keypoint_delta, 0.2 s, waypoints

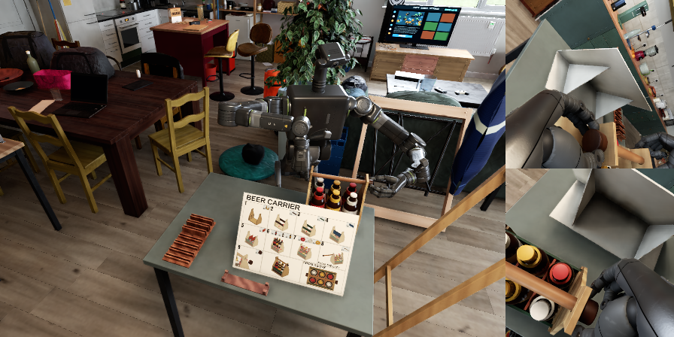R 246 755 1015, 31 87 39, -22 46 -86, 25, tips 15 19 125, 16 74 126, 6 44 71, -10 40 62, -22 40 56. L 503 758 953, -97 -3 25, 24 -40 88, 23, tips 15 -29 124, 24 -66 125, 7 -68 125, -10 -43 56, -22 -42 51. Base. Camera 993, 1 59 81, 100 -1 0

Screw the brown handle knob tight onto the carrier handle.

R502494513494518472495505476t500501500i500500500m500500503r500500501l501499503 L501498501492498474504508517t504468487i497518493m500516494r500500500l500500500 B500500500
